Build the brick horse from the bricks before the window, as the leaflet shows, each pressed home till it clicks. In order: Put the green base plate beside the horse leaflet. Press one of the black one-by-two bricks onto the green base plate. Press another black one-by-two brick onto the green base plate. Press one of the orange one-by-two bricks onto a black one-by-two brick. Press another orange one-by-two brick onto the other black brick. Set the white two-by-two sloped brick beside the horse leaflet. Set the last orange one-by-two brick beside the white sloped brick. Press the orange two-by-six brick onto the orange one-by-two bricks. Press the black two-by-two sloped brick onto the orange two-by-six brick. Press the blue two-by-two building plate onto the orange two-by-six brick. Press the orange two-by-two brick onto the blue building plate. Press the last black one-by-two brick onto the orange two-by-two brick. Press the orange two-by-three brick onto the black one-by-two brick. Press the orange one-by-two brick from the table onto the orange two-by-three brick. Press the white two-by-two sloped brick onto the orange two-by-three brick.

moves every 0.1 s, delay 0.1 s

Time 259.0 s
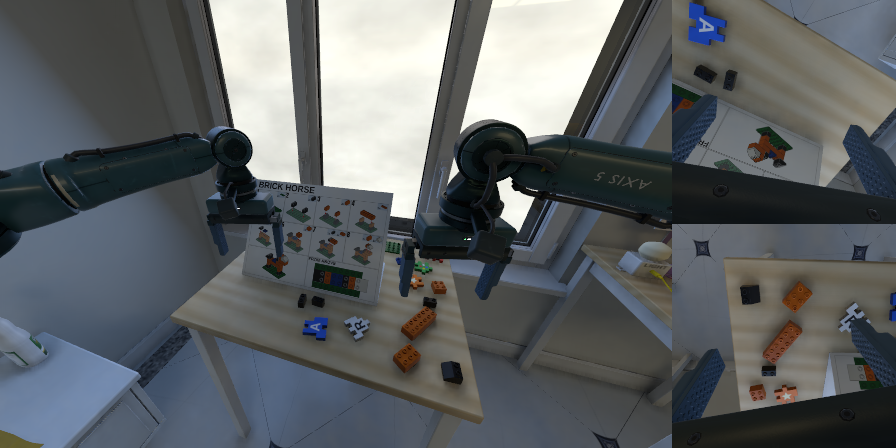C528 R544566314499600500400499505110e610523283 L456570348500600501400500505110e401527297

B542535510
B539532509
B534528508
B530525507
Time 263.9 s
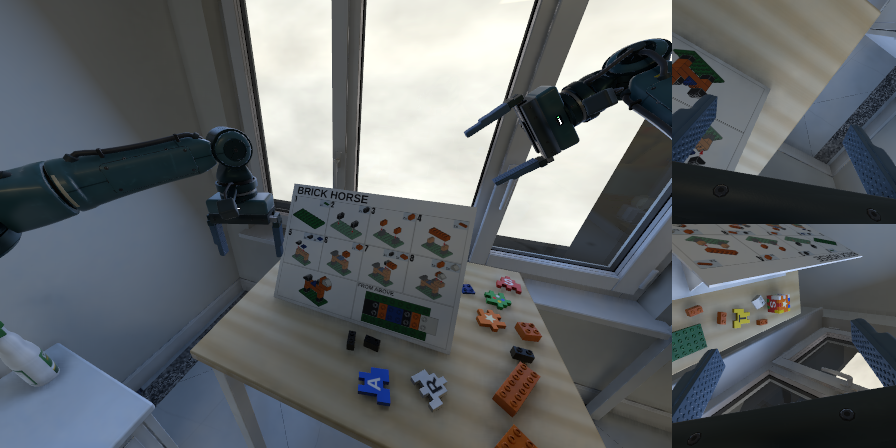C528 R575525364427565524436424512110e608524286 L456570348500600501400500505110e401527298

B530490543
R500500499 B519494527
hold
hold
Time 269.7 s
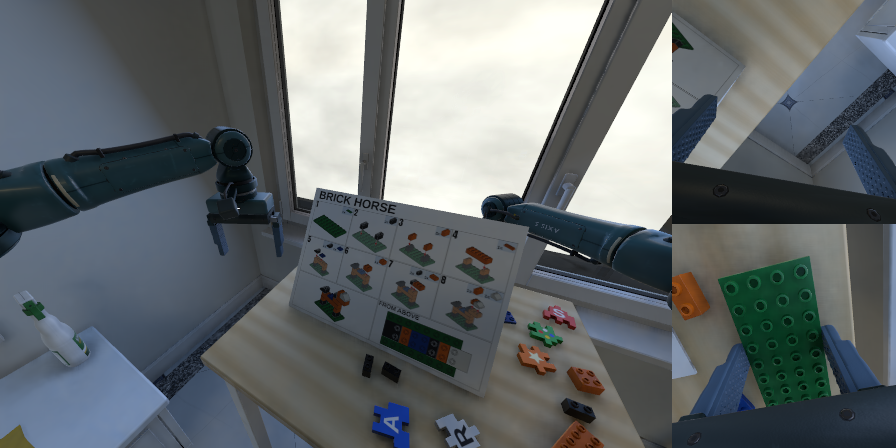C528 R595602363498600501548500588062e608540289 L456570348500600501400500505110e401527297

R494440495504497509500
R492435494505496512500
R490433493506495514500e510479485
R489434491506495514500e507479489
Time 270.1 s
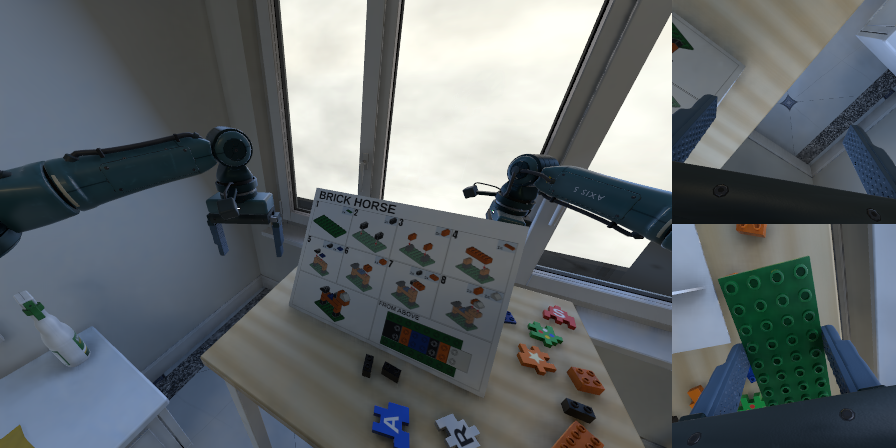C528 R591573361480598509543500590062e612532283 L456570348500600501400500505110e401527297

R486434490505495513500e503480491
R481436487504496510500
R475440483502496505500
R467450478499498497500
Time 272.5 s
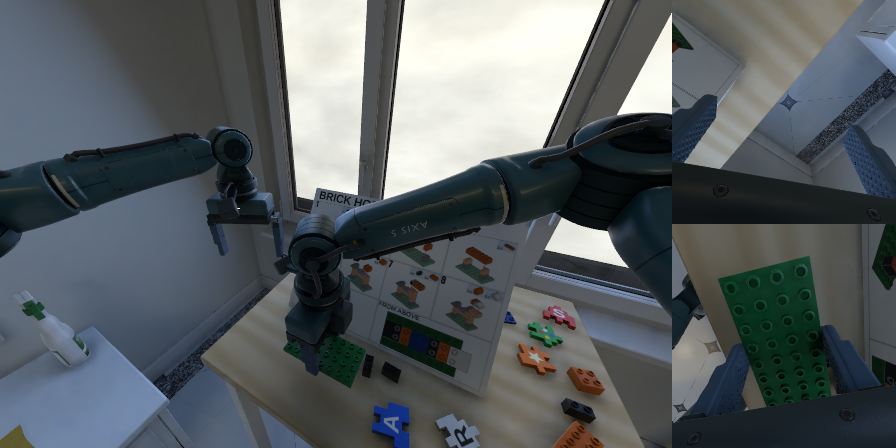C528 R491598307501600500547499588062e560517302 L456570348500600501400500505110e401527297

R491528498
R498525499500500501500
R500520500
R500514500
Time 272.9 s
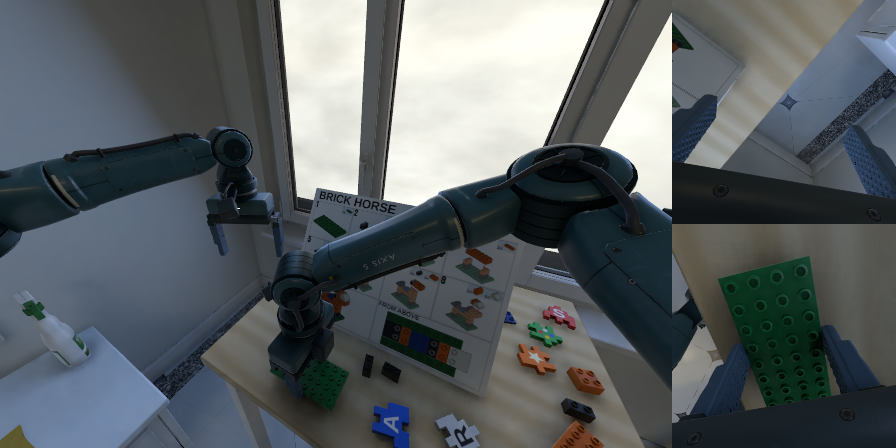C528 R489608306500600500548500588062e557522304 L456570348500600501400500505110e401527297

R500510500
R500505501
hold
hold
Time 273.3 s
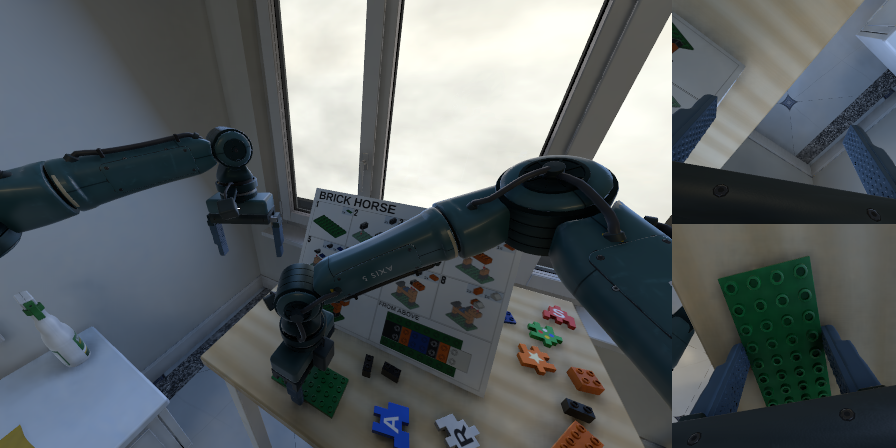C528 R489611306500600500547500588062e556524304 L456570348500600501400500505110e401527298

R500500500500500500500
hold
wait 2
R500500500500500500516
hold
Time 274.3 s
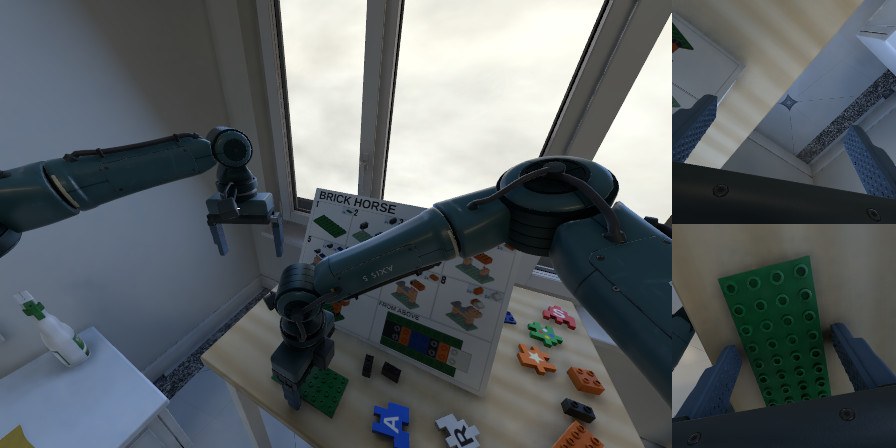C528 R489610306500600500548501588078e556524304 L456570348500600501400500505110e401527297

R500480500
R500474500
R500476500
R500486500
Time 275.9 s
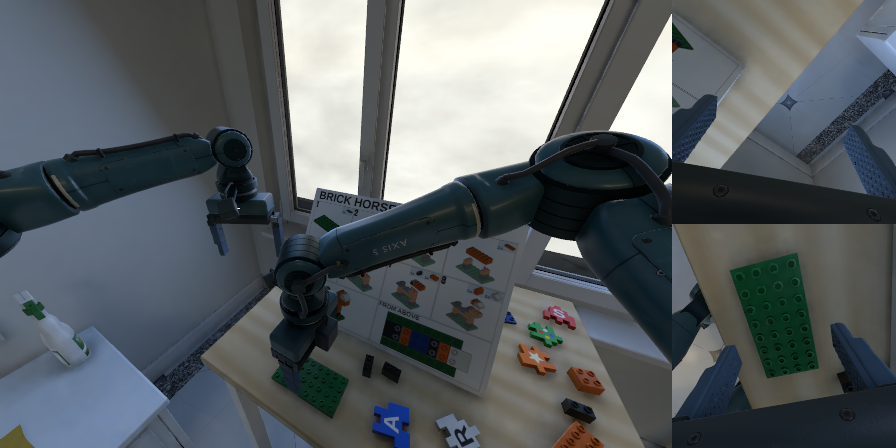C528 R493595308496600503548500588071e564516301 L457571348500600501400500507110e401527297

R527467515504501509500 L519507488500517500460
R534460518506501510500 L530512483500525500460
R539456518506501510500 L537515479500531500460
R541453517505503509500e556491470 L542516475500536500460
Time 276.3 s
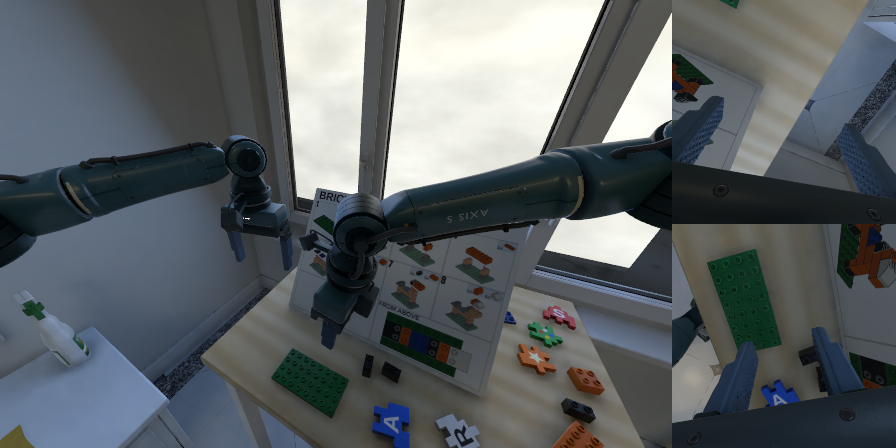C528 R508578316481598511550500587046e586512294 L470576340500600501410500544086e405529300

R541451514504504507500e549492468 L544518473500539500460e521504512
R542449509502505504500e540492468 L545518472499540500465e525504513
R543450506501506501500e532493470 L546519472499539500500e528507514
R544452507e525495473 L545518473500539500500e531508514
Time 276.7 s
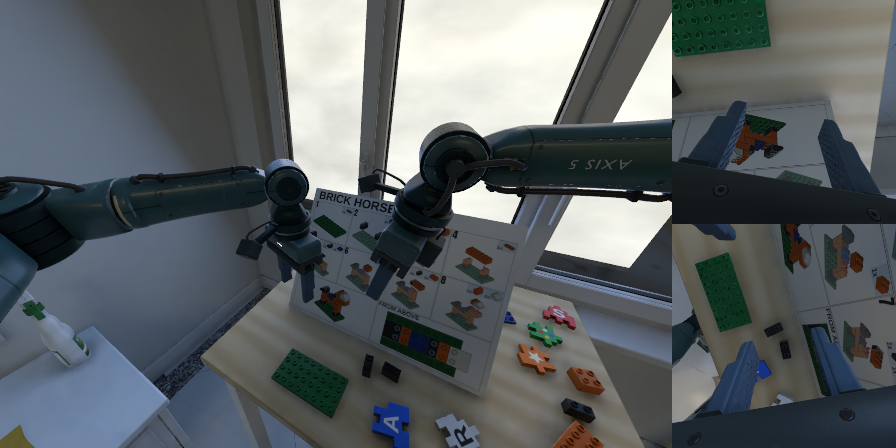C528 R524559319477596516556500583046e604509280 L486583329500600500443500582055e415531306

R545455510499500499500e521498477 L546518473500540499500e534509513
R546462520499492501500 L545518473500539499500e536508511
R548469530501483503500 L546519472499539500500
R547479538502477505500 L542519475500537500500
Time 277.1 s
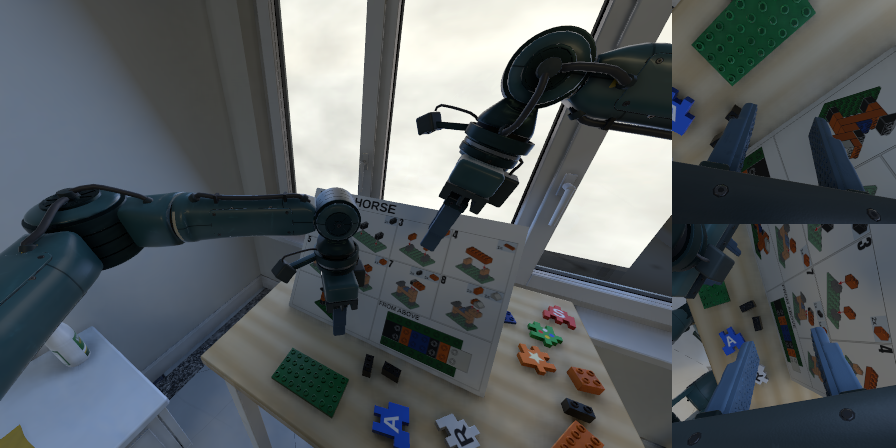C528 R544543326473595514546500589046e613511273 L506590318500600500498500600047e431534311

R545484543503473506500 L538519478500533500500
R541490543502473507500 L527519484500522499500
R539496543502474507500 L518517489500512499500
R537508544502479508500 L510512494
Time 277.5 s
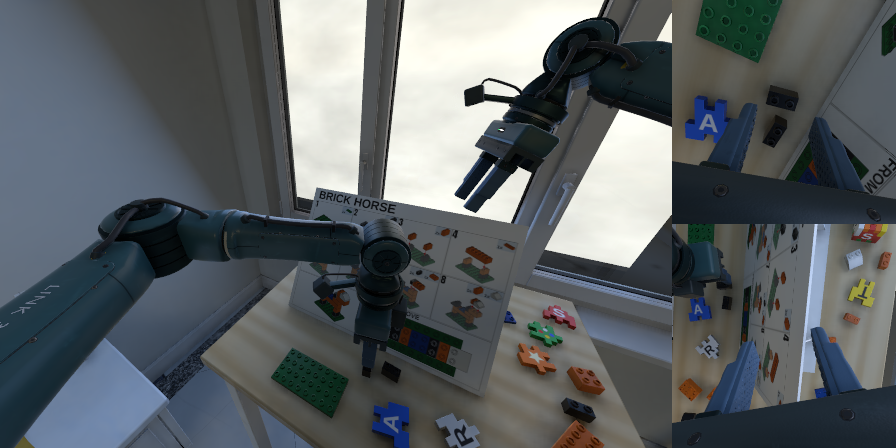C528 R564538346458591502505500600046e611517279 L519599310500600500533500594047e443539312

R534522544501487508500e479512526 L504505498500502500500
R525540538500500506500
R514554530501513504500
R506564520501523502500
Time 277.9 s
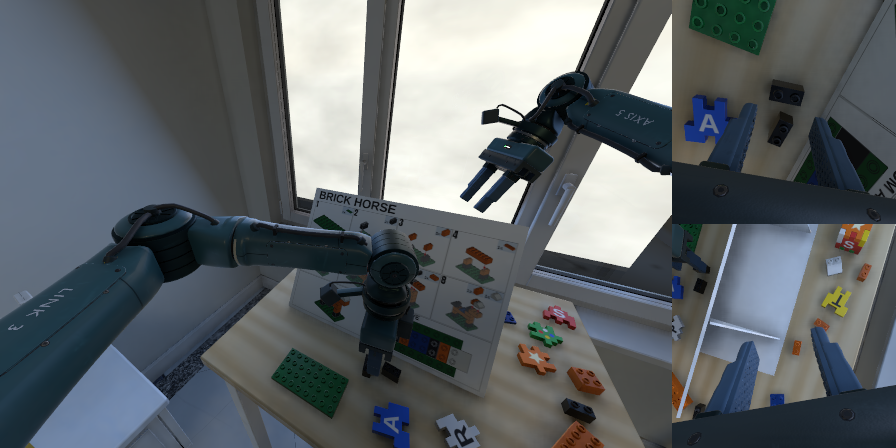C528 R573552359450587503506500600046e607525286 L519600310500600500534500594047e444540312

R499568513501530501500
R494568509500533500500
R493566507500533500500e518518484
R493562506500530500500e511513490
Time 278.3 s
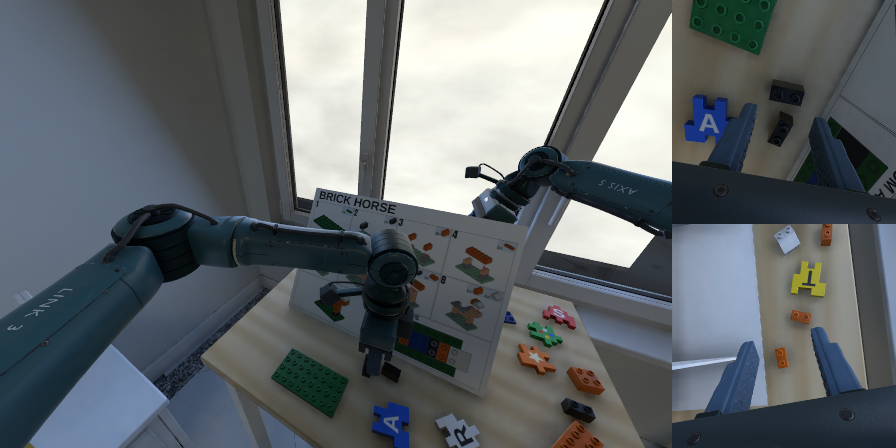C528 R573580364456587524549500587046e617535279 L519600310500600500534500594047e444540312

R493554505501525500500
R493543505501519500500
R494534505500513501500
R496519504500507501500
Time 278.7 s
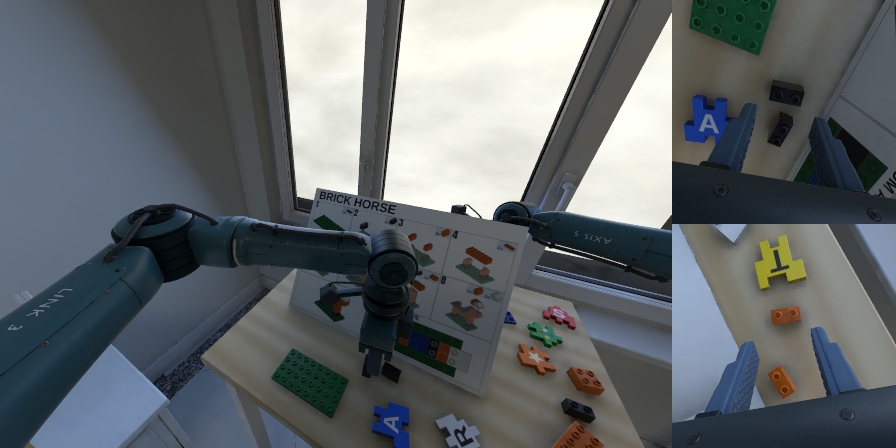C528 R570600366465586536573501568046e618539279 L519600310500600500534500594047e444540312

R498508501
hold
hold
R495505508500501499500 L495509501
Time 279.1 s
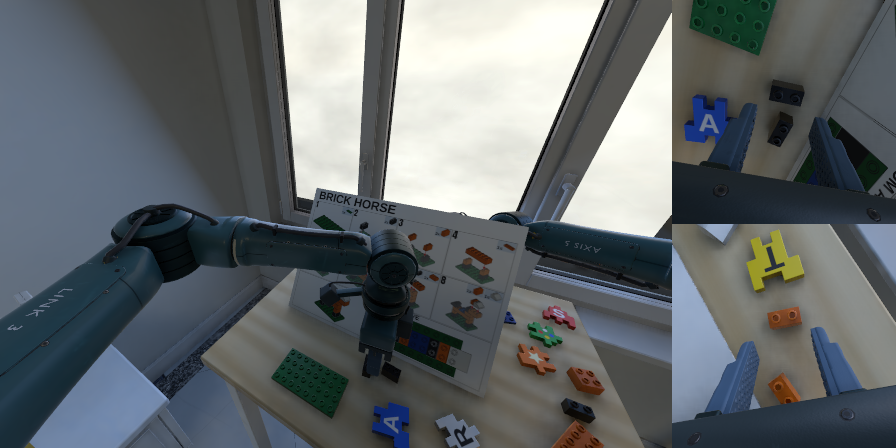C528 R570601366466586537574500567046e617540279 L519600310500600500534500594047e444540312

R490511514 L490517503
R488516514 L491521503
R492516510 L497518501
R496512506 L500513500
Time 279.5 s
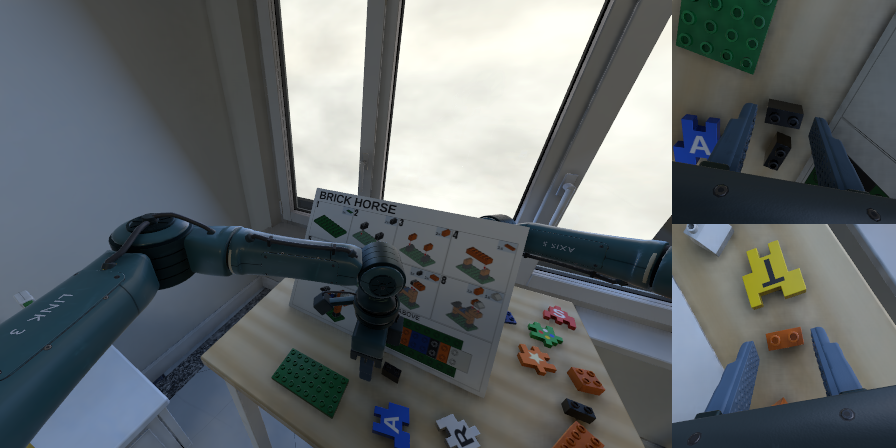C528 R566607372467587537574500567046e612543285 L516607311500600500534500594047e442544312

R497508503 L500508500
R498503501
hold
L500500500
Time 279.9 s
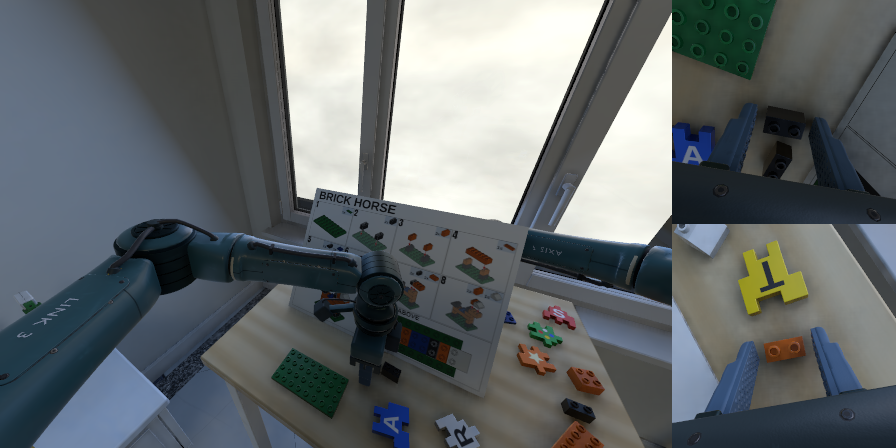C528 R565609372467587537574500567046e611544285 L516609311500600500534500594047e442546312

hold
L500500500500500500460
L500500500500499500460
L500500500500499500460
L500500500500500500467
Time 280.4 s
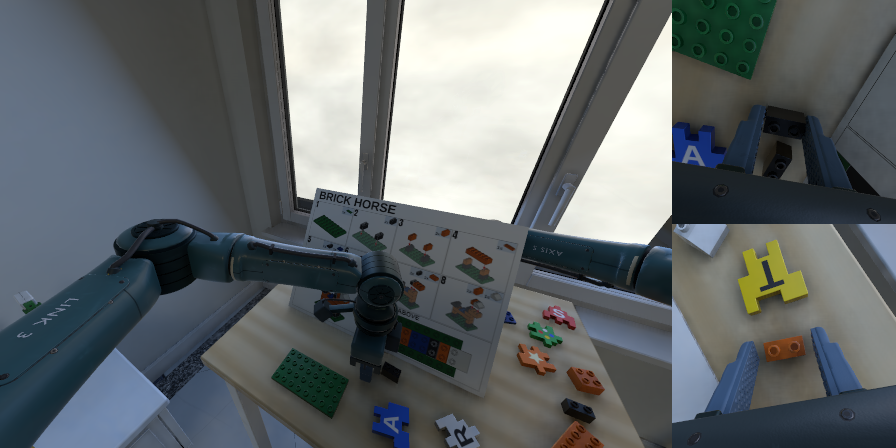C528 R565609372467587537574500567046e611544285 L516609311500600500533500594031e442546312

hold
hold
L500498500
L499490500
L496482500
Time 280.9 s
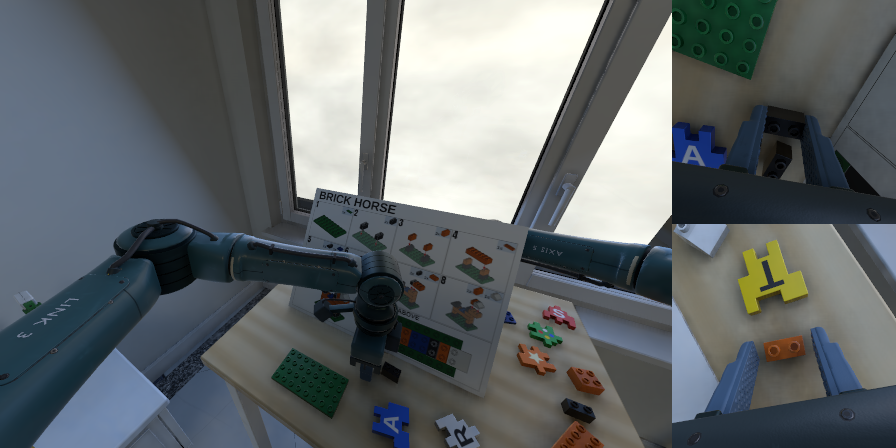C528 R565609372467587537574500567046e611544285 L516609311500600500534500594031e441545312

L486478500500502500500e485486499
L474479500500504500500e472484497
L461483501500506500500
L452488500499506500500
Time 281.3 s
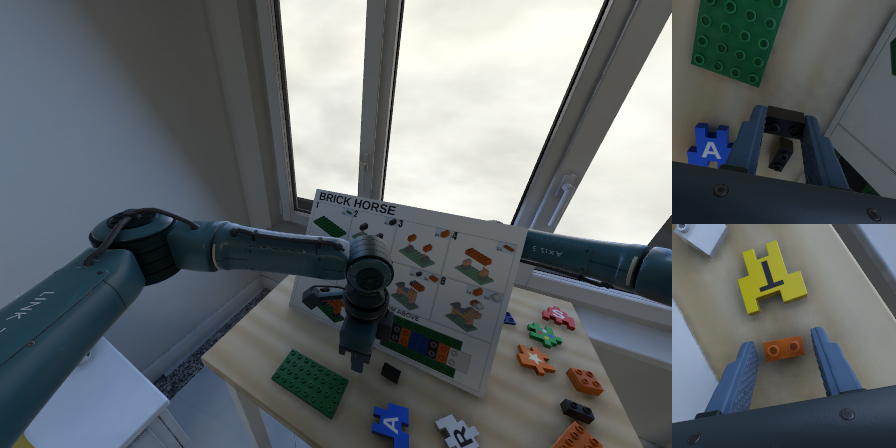C528 R565609372467587537574500567046e611543285 L506599311500600501539499592031e430539311

L448492500499506500500
L448497500499506501500
L457504500500505501500
L467509500500504501500
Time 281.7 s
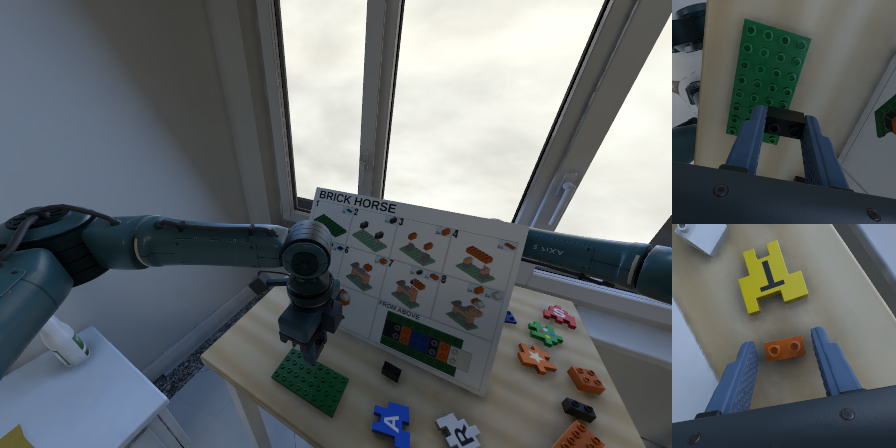C528 R565608372467587537574500567046e612543285 L485597311500600500546500589031e410539305

L481514500e483505492
L493515500e496505498
L500512500e499502500
Re500498500 L500507500e500503500
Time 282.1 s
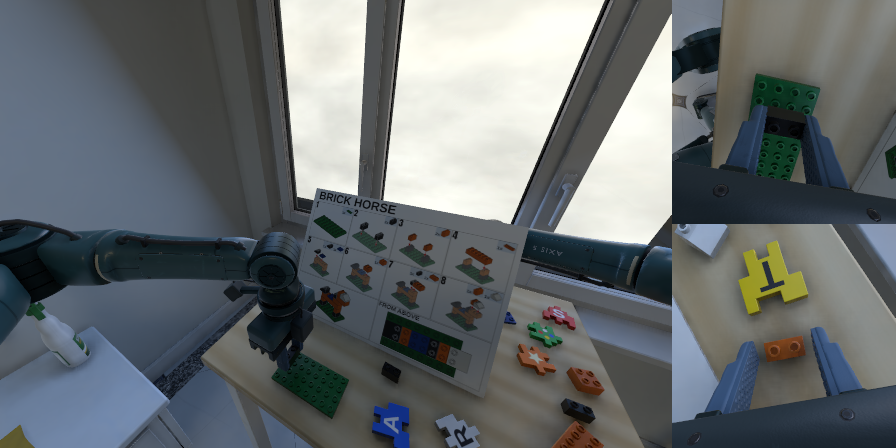C528 R565609372467587537574500567046e611544285 L480603311500600500548500588031e406542303

Le500502500
L500500500
hold
hold
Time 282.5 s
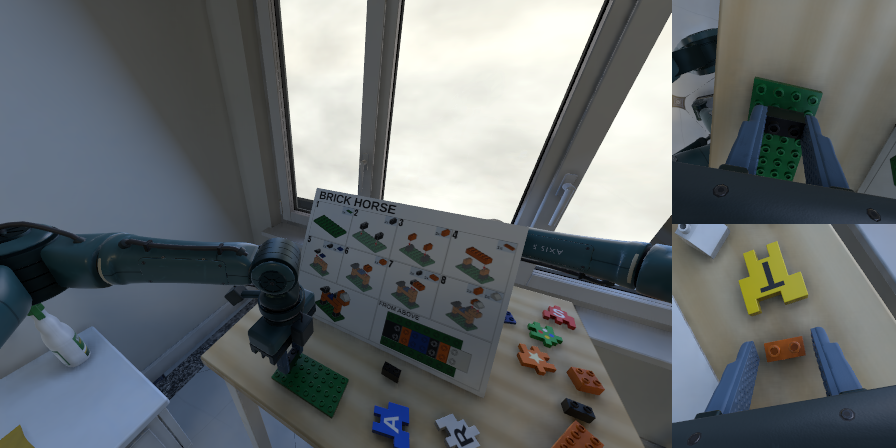C528 R565609372467587537574500567046e611543286 L480604311500600500548500588031e406542303

L500502500
L500504499
L500505499
L500505500
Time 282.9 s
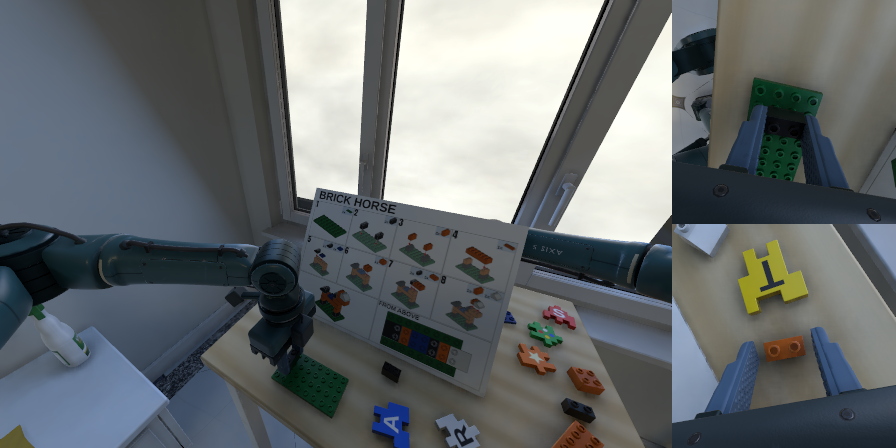C528 R565609372467587537574500567046e611543286 L480605311500600500548500588031e406543303

L500503500
hold
hold
hold
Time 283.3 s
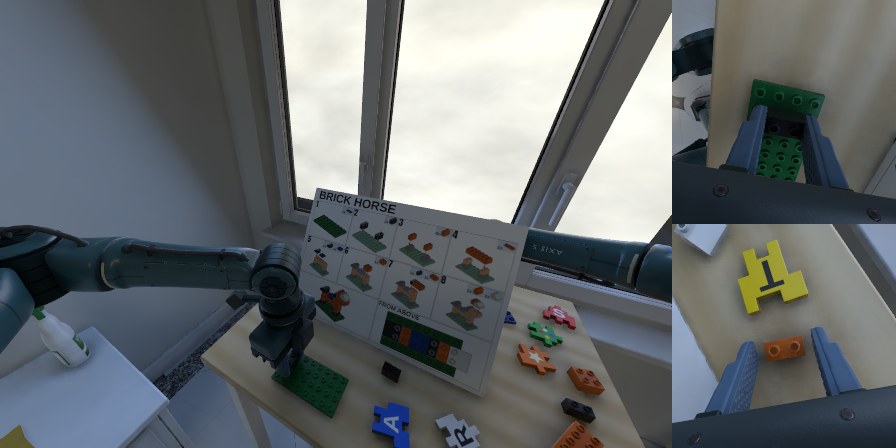C528 R565609372467587537574500567046e611543286 L480606311500600500548500588031e406543303

L500501500499500501500
L500503500
L500505500499500500500
L500508500
L500510500
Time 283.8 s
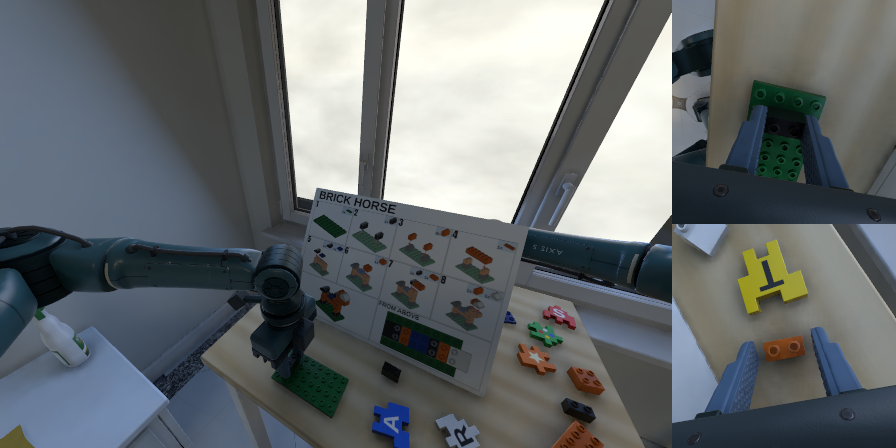C528 R565609372467587537574500567046e611543286 L480607311499600499548501588031e407544303

L500509500
L500508500
L500504500
L500501500
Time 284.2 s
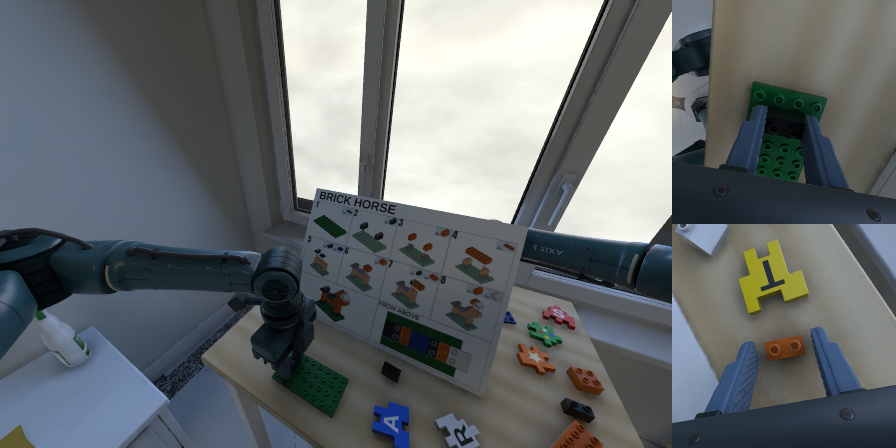C528 R565609372467587537574500567046e611543286 L480608311500600500548501588031e406544303

L500500500
hold
hold
hold
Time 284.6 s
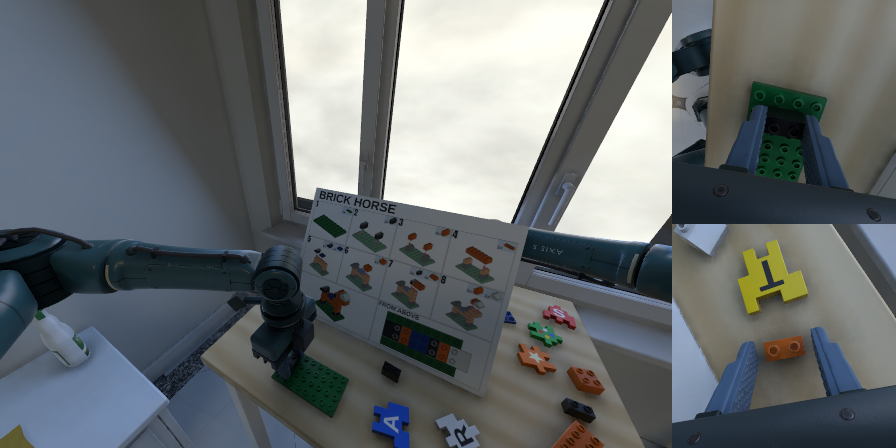C528 R565609372467587537574500567046e611543286 L480607311499600499548501588031e407544303

L500500500500500500510
hold
hold
hold
L500498500
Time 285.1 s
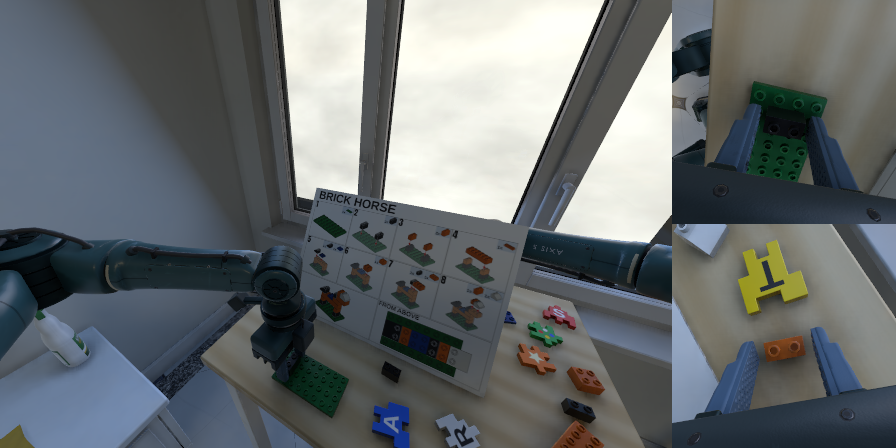C528 R565609372467587537574500567046e611543286 L480607311499600499548501588041e407544303

L500489500
L502479500500498500506
L514478500500487500500
L528484499500474500500e526489512
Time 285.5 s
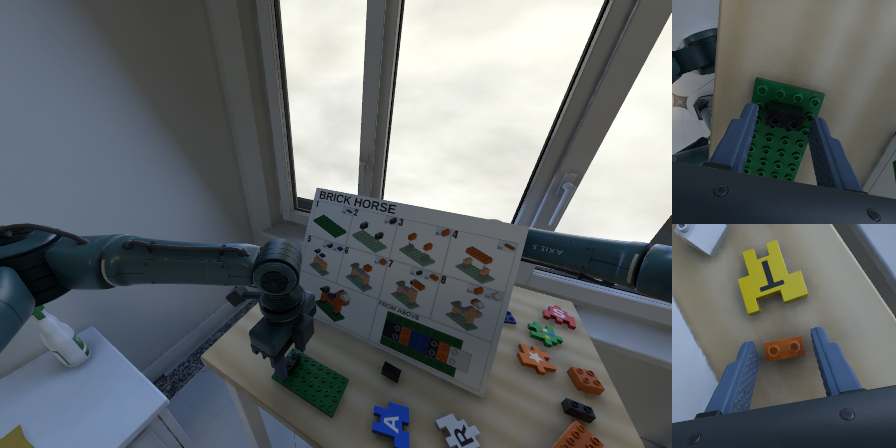C528 R565609372467587537574500567046e611543286 L481602311499600499545501589047e408541304

L539490500500465500500e535490515
L542494500501462500500
L542496499501460500500
L542497499501459500500
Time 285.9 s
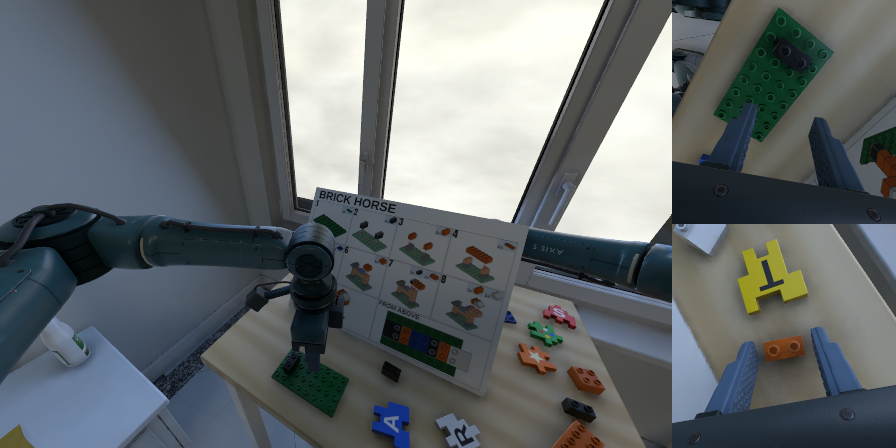C528 R565608372467587537574500567046e611542285 L497597310500600499496501600047e424538310

L543498500500458500500
L542498500500459500500
L542499499501459500500e540496503
L541500499501462500500e541494500
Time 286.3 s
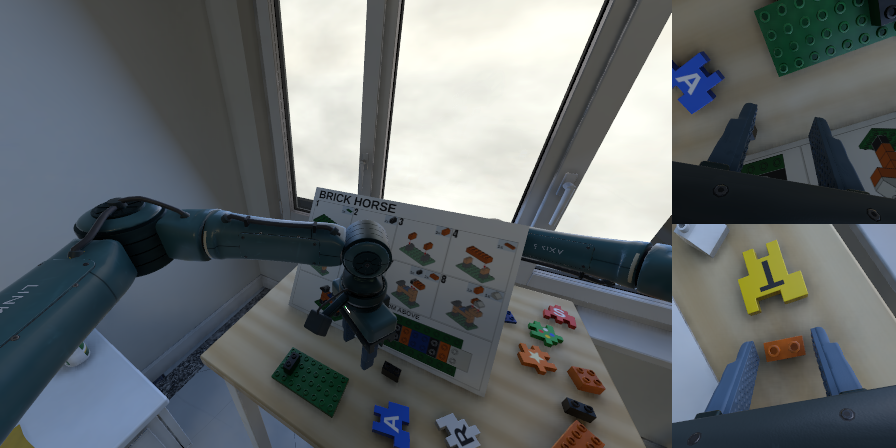C528 R565608372467587537574500567046e611542286 L515596310500600499440500580047e442537312

L534506499501472500500
L525510500500483499500
L514507500
L505503500500498499500
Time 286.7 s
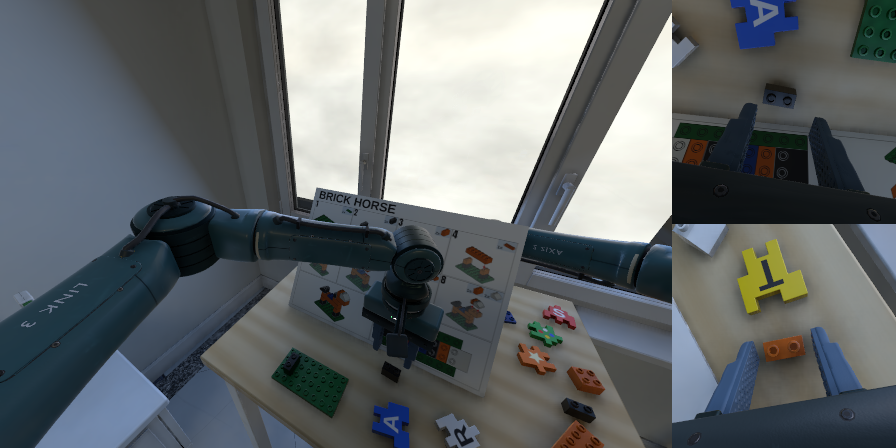C528 R565609372467587537574500567046e611543286 L528599310500600500416500554047e453538311

L500500500
hold
L499501500
L496509497500501500500
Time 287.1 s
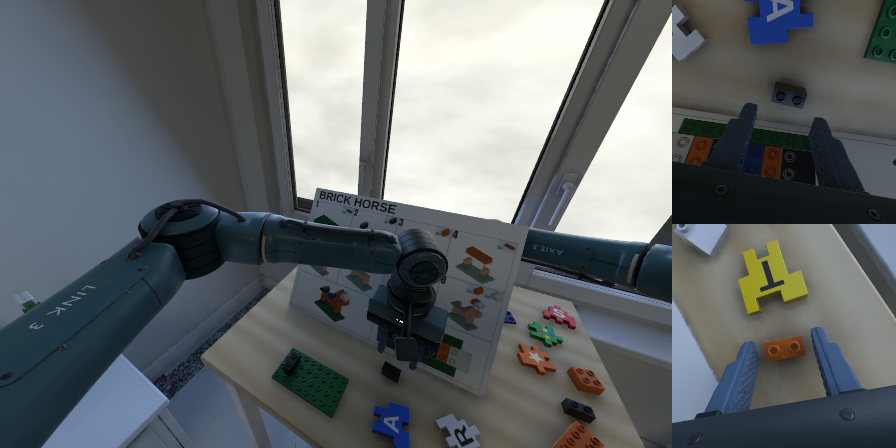C528 R565609372467587537574500567046e611543286 L528600310500600500415501553047e453538312

L493517493500502500500
L495520494
L498518498500501500500
L500514500
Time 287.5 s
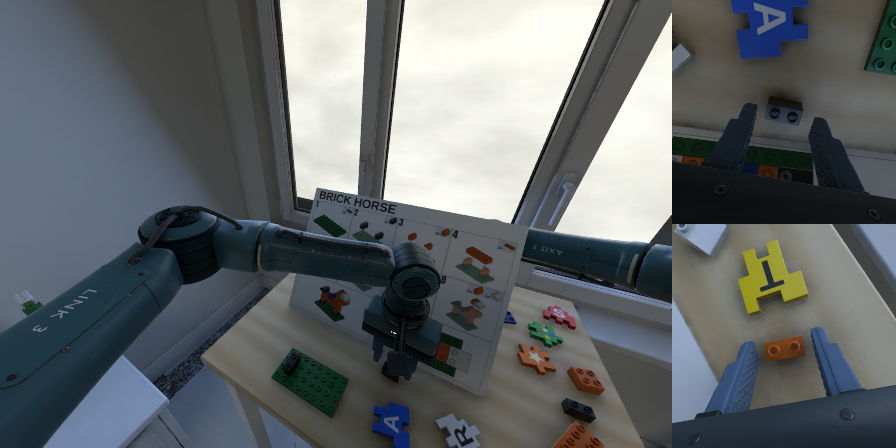C528 R565609372467587537574500567046e611543286 L526606308501600500416501555047e452542312

L500508500
hold
L500501500
hold
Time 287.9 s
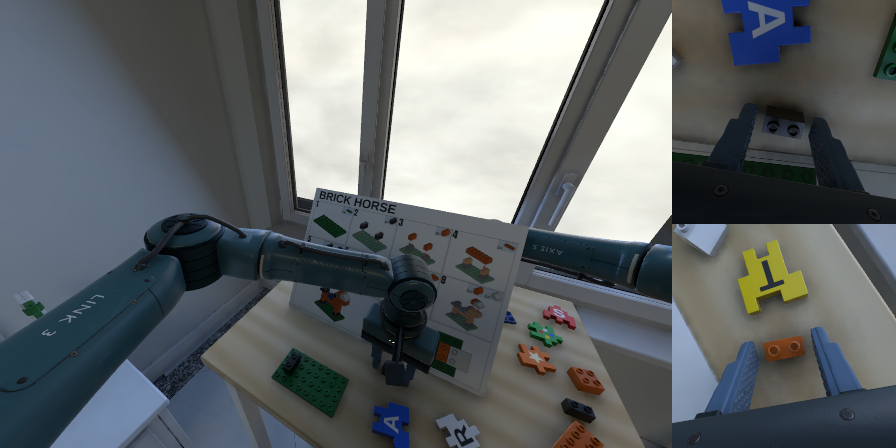C528 R565609372467587537574500567046e611543286 L526609308500600500417500555047e452543312

hold
L500500500500500500460
L500500500500500500460
L500500500500500500460
L500500500500500500465
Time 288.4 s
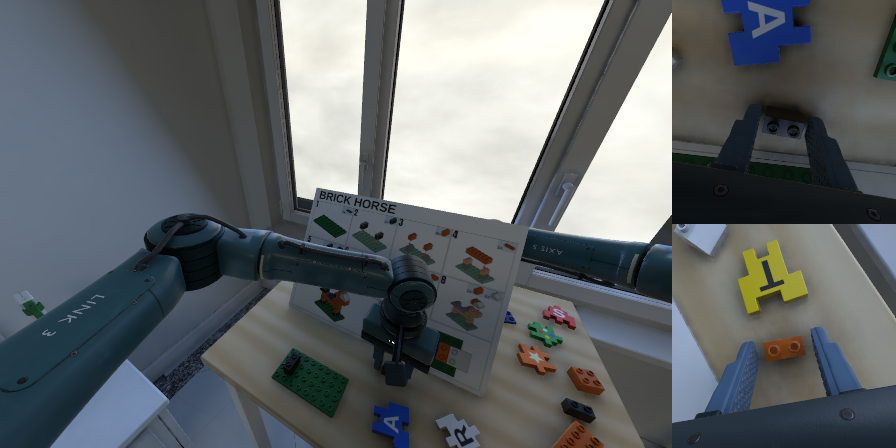C528 R565609372467587537574500567046e611543286 L526609308500600500417500555031e452543312

hold
hold
L500494500
L498485500
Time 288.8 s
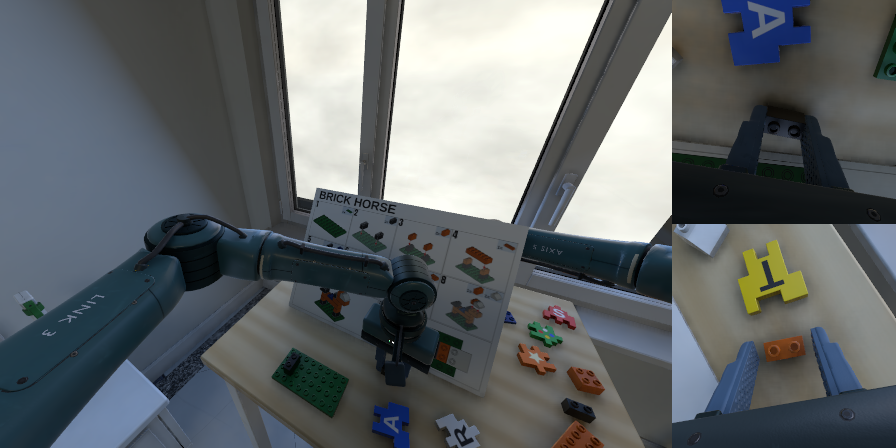C528 R565609372467587537574500567046e611543285 L526608308500600500417500555031e452543312

L494479499500508500500
L488480497500522500500
L483485496500532500500e485489500
L480490495500536501500
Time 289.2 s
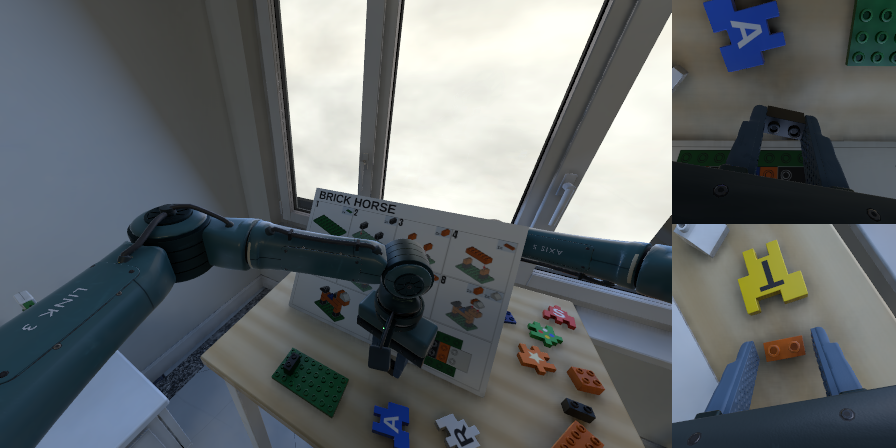C528 R565608372467587537574500567046e611542286 L521600307500600500439500580031e447538312

L478493495500537501500
L477495495500537500500
L476498495499537500500
L476499494499537500500
